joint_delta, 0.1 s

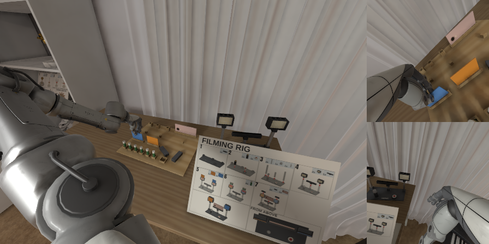R joints 69 57 -33 93 -101 82 -141, 649 -146 320, -10 28 -95, 98 21 -4, 104, tips 9 -10 133, 25 112 135, 7 113 135, -11 113 131. L joints 82 123 -130 109 39 -18 66, 377 752 73, -5 11 -99, -92 -40 0, 0, tips 17 -43 134, 26 -58 135, 7 -58 135, -11 -47 60. Torso joints 668. Base. Head 46 33. Camera 121 71 587, 58 61 -55, 72 -69 0

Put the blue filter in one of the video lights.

L474508542511540490464501t500484494i498508497m499507496r500500500 B500500500
